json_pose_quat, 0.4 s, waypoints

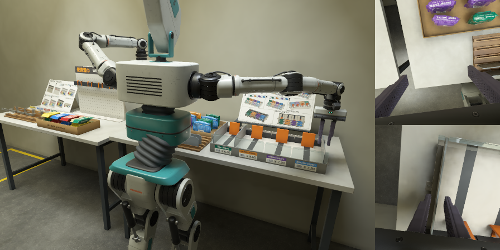R 415 -700 108, 0 0 -100, 1 100 0, 28. L 396 332 292, 0 0 -100, 0 -100 0, 128. Base. Camera -873 -568 531, 87 40 -30, 43 -90 2
{"right": {"position": [0.415, -0.700, 0.108], "rotation": [0.001, -0.003, -1.000, -0.002], "gripper": 0.028}, "left": {"position": [0.396, 0.332, 0.292], "rotation": [0.000, -1.000, -0.001, 0.000], "gripper": 0.128}, "base": [0.000, 0.000, 0.000]}

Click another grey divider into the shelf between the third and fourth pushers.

{"right": {"position": [0.413, -0.659, 0.161], "rotation": [0.000, 0.169, -0.986, -0.002]}, "left": {"position": [0.396, 0.333, 0.292]}, "base": [-0.001, 0.000, 0.000]}
